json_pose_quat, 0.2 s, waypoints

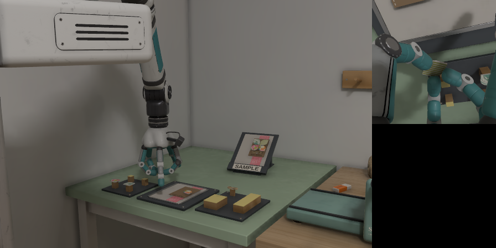R 513 414 47, 0 0 -100, -64 77 0, 19, tips 0 -17 133, 103 -33 138, 11 15 133, -10 14 133, -102 -33 138. Base. Camera -152 -584 404, 60 78 -17, 79 -61 -2
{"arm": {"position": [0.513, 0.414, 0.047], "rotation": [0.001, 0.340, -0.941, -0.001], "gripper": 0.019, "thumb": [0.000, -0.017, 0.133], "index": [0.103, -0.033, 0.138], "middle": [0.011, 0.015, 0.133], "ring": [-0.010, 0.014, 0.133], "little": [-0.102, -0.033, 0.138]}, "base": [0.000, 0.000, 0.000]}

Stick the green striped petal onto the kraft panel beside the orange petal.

{"arm": {"position": [0.524, 0.385, 0.046], "rotation": [0.001, 0.201, -0.980, -0.001], "gripper": 0.004, "thumb": [0.000, -0.014, 0.131], "index": [0.102, -0.033, 0.138], "middle": [0.009, 0.012, 0.131], "ring": [-0.008, 0.013, 0.132], "little": [-0.106, -0.035, 0.134]}}
